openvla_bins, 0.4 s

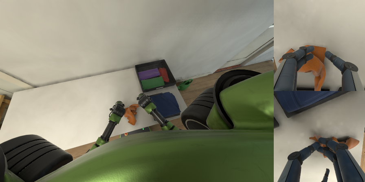R 34 120 880, -10 46 88, 3 89 -46, 0, tips 0 -7 144, 12 6 147, -12 -2 144. L -148 183 884, 0 44 90, -27 -86 43, 28, tips 0 23 145, 12 -22 147, -12 -23 147. Base. Camera 955, 0 -44 -90

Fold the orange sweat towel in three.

133 139 117 128 128 128 0 128 128 128 128 128 128 128 128 128 131 127 135 127 135 138 57 128 128 128 128 128 128 128 128 128 128 128 128
